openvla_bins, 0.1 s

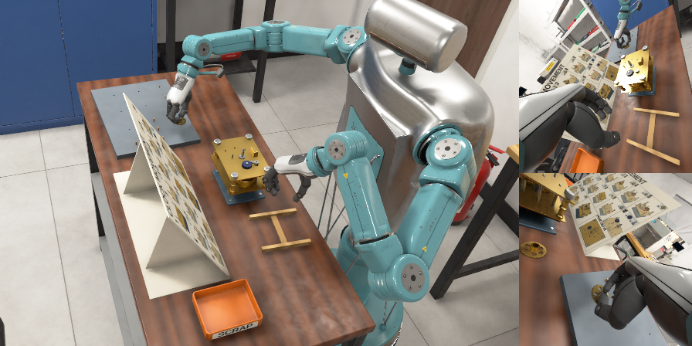R -244 -156 1586, -15 76 63, -45 51 -73, 0, tips 17 35 106, 19 56 108, 6 44 67. L 61 46 1229, -12 73 68, 92 34 -21, 36, tips 15 -21 124, 24 -72 125, 6 -72 125. Base. Camera 1892, 12 -72 -68

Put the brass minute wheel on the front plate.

135 124 114 128 128 128 0 128 128 128 128 128 128 128 128 128 128 128 128 128 128 128 97 128 128 128 128 128 128 128 128 128 128 128 128
